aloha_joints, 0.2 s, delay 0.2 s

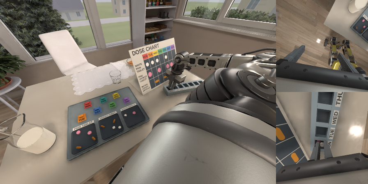R joints 102 111 -118 101 -97 75 -84, 236 -563 800, 0 0 -100, -97 24 0, 13. L joints 35 127 -3 129 136 -96 29, 221 337 1108, 0 0 -100, 0 -100 0, 110. Torso joints 360. Base. Head -48 46. Camera 94 -60 1234, 47 -52 -72, -74 -67 0
[0.611, 2.214, -0.056, 2.247, 2.378, -1.680, 0.498, 1.00, 1.786, 1.940, -2.052, 1.767, -1.700, 1.309, -1.464, 0.12, 0.360, 0.000, 0.000, 0.000, -0.839, 0.800]

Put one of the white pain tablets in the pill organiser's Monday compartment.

[0.611, 2.213, -0.056, 2.248, 2.378, -1.680, 0.498, 1.00, 1.784, 1.938, -2.055, 1.768, -1.701, 1.304, -1.462, 0.22, 0.359, 0.000, 0.000, 0.000, -0.839, 0.800]
